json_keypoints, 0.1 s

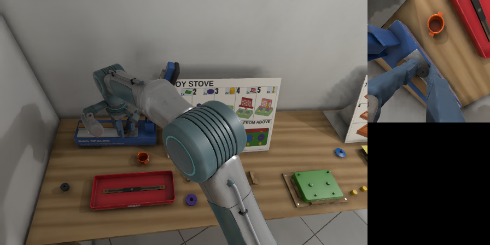R 689 -12 82, 0 0 -100, -4 100 0, 24. Base. Camera 219 172 752, 43 -46 -78, -65 -76 9
{"arm": {"points": [688.8, -12.3, 201.9, 689.4, -34.3, 81.9, 687.7, 9.8, 81.9]}, "base": [0.0, 0.0, 0.000]}

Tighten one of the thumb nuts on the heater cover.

{"arm": {"points": [693.8, -14.9, 201.5, 687.2, -30.5, 81.3, 702.2, 2.5, 81.6]}, "base": [0.1, 0.1, 0.000]}
